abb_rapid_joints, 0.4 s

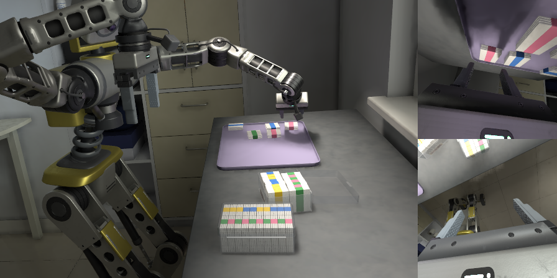R joints -6 113 33 114 -57 103 -144, 317 -342 308, 0 0 -100, 0 -100 0, 110. L joints 94 28 -125 54 -106 89 -56, 564 424 67, -6 70 -71, -100 -9 0, 58. Torso joints 365. Base. Camera 664 -1103 518, -26 91 -33, 97 24 -8
T_ROB_R: MoveAbsJ [-6.0,113.4,33.1,113.9,-57.4,102.5,-144.3], vmax, fine, tool0;
T_ROB_R: g_MoveTo 110.0;
T_ROB_L: MoveAbsJ [93.7,28.3,-124.7,53.9,-106.2,89.0,-56.1], vmax, fine, tool0;
T_ROB_L: g_MoveTo 58.3;
Set_torso [364.9];
Set_base [0.0,0.0,0.0];

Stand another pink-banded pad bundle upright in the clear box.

T_ROB_R: MoveAbsJ [-6.1,113.5,33.1,113.8,-57.4,102.5,-144.3], vmax, fine, tool0;
T_ROB_L: MoveAbsJ [93.3,28.5,-124.9,54.0,-106.4,88.3,-55.9], vmax, fine, tool0;
